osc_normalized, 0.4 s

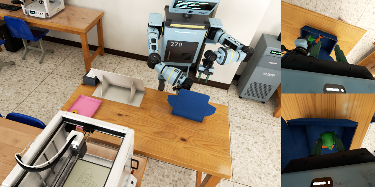R 478 9 63, 0 -1 -100, -100 4 0, 39. L 393 145 244, 13 -3 -99, 18 98 -1, 45. Base. Camera 1608 -351 1219, -72 2 -69, -3 100 6

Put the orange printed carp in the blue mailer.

[-0.004, 0.000, -0.249, -0.003, 0.005, -0.002, 0.34, 0.000, 0.000, 0.000, 0.000, 0.000, 0.000, 0.18, 0.000, 0.000, 0.000]
